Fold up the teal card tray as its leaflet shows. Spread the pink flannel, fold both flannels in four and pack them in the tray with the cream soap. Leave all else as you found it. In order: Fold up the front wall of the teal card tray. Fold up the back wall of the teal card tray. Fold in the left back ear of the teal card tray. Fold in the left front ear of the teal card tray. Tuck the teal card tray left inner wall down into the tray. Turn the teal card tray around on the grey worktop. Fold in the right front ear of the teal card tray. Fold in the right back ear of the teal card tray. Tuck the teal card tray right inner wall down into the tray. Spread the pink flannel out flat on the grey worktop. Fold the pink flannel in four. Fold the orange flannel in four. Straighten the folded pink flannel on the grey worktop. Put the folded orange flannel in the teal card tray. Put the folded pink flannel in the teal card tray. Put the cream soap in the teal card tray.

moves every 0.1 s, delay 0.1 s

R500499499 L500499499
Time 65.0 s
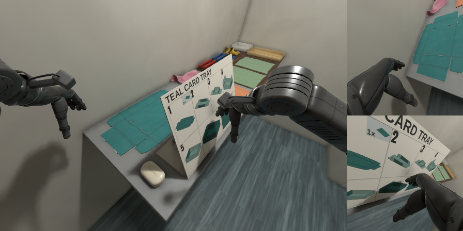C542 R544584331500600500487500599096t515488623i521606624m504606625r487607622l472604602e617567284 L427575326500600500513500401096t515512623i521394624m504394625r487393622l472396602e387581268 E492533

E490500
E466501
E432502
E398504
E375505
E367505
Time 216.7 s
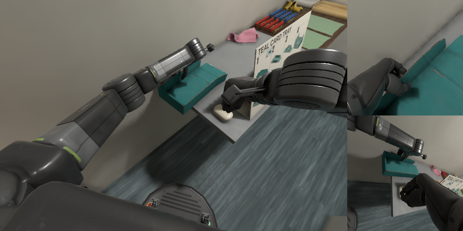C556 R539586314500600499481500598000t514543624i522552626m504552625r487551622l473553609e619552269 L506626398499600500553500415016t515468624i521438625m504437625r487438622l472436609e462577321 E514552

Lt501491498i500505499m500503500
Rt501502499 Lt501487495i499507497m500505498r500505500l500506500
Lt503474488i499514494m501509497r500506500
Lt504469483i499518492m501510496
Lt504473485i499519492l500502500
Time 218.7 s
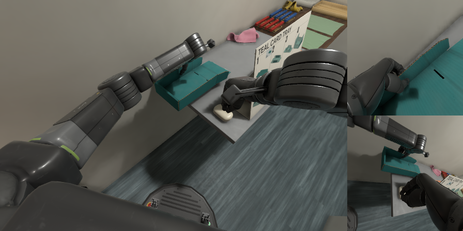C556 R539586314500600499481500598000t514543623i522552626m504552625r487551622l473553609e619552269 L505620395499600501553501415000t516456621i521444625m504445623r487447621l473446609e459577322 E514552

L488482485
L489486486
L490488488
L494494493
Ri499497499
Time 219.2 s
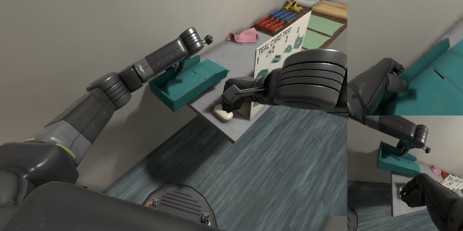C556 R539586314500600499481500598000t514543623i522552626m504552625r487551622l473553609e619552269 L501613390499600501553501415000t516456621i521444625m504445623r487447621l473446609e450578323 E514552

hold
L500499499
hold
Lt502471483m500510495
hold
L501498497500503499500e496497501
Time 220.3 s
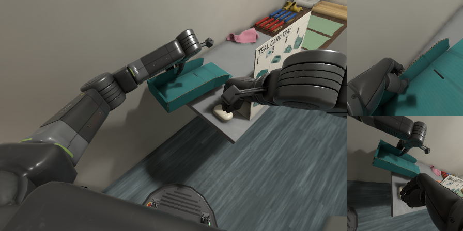C556 R539587314500600499481500598000t514543623i521552626m504552625r487551622l473553609e619552269 L502613387499600500540500408000t516456621i521444625m503446623r487447621l473446609e445578323 E514552

L507498489500519500500t501471484
L508498489500519499500
L509498490500519499500
L511499489500519500500
L511498490500519500500
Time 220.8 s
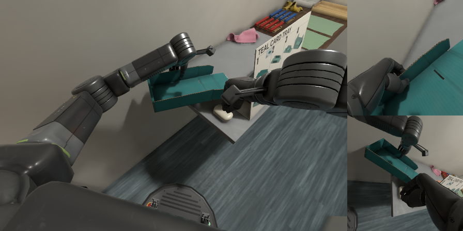C556 R539587314500600499481500598000t514543623i521552626m504552625r487551622l473553609e619552269 L506612382500600500508500400000t516456622i521444625m503446623r487447621l473446609e438580322 E514552

Ri500498499 L512498490499519500500
L511498490499519499500e493497500
L511498489500519500500
L510498489500519500500
L510499488500519500500
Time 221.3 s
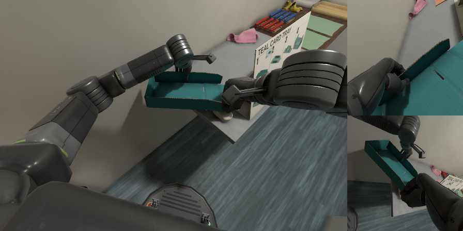C556 R539587314500600499481500598000t514543623i522552626m504552625r487551622l473553609e619553269 L512612377499600500476500403000t516456622i521444625m503446623r487447621l473446609e435580321 E514552

L509499488500519499500m502510494r500501500
L509499487500519499500
L509498487500519500500
L509498488500519500500
L509499488499519500500
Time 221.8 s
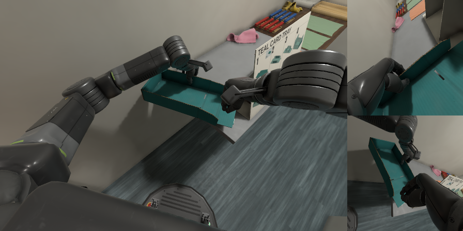C556 R539587314500600499481500598000t514543623i522552626m504552625r487551622l473553609e619553269 L517612371500600500446500416000t516456622i521444625m504445623r487446622l473446609e432580321 E514552

L509499488499519500500
L508499488500519500500
L507498488500519499500
L506499487500519499500
L506499487500519500500
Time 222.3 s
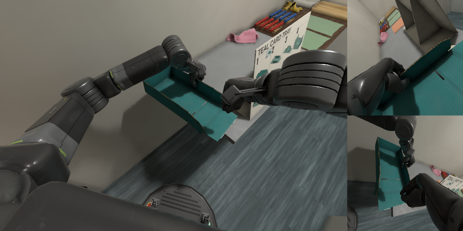C556 R539587314500600499481500598000t514543623i522552626m504552625r487551622l473553609e619553269 L521612366500600500422500437000t516456622i521444625m504445623r487446622l473446609e432580321 E514552

L506499487500518500500e501496502
L505498488499519500500
L504498488499519500500
L504498489500519500500
L504499488500519500500
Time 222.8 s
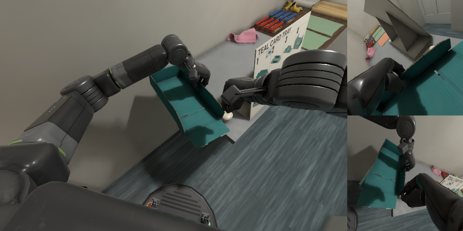C556 R539587314500600499481500598000t514543623i522552626m504552625r487551622l473553609e619553269 L524612360500600500406500465000t516456622i521444625m504445623r487446622l473446609e432579321 E514552

L504499488500519500500
L503500488500519500500
Ri500497499 L503500489500519500500
L502500490500519500500
L502500492500519500500
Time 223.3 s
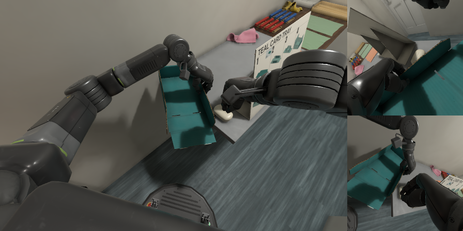C556 R539587314500600499481500598000t514543623i522552625m504552625r487551622l473553609e619553269 L526613355500600500400500497000t516456622i521444625m504445623r487446622l473446609e435579322 E514552

L501500495500519500500
L500501497500519500500
L499501498500519501500t500471484i498524488m500511494
L499502499500519501500
L500503499500519500500
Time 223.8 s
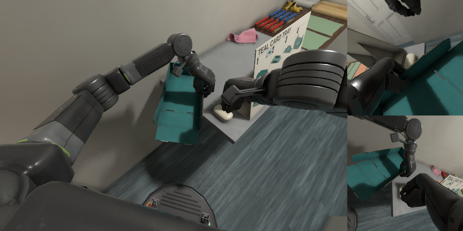C556 R539587314500600499481500598000t514543623i522552625m504552625r487551622l473553609e619553269 L527613353500600500403500526000t516456622i521444625m504445623r487446622l473446609e440579322 E514552

L500504499500519500500
L499505499500519500500
L499506499500519501500
L497508499500519501500
L497508499500519500500
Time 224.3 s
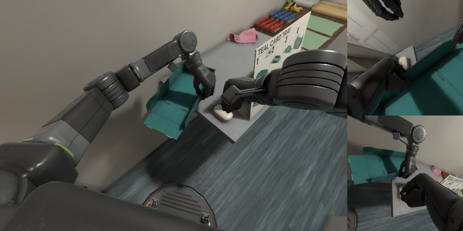C556 R539587314500600499481500598000t514543623i522552625m504552625r487551622l473553609e619552269 L527616353500600500418500558000t515457622i521445625m503446623r487446622l473446609e449577323 E514552

L496512500501518500500
L495515500501517500500
L496519500500513500500
L498519500500507500500
L499513499
